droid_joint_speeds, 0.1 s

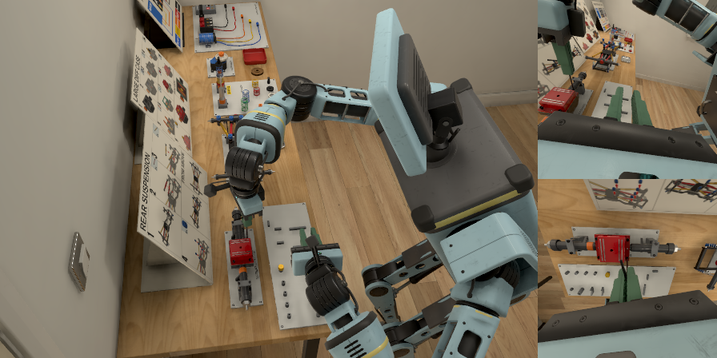R joints 132 11 -91 75 -80 94 -132, 563 -28 155, 0 0 -100, 27 -96 0, 2. L joints 79 51 -45 126 -68 47 -36, 419 57 188, 1 -96 -28, -100 -1 -1, 16. Torso joints 349. Base. Camera 603 755 1147, -8 -68 -73, -99 12 0

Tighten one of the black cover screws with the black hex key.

[-0.06, 0.01, -0.01, 0.01, -0.03, -0.05, -0.08, 1.00, 0.00, -0.01, -0.01, -0.01, 0.00, 0.00, 0.00, 0.85, 0.000, 0.000, 0.000, 0.00]
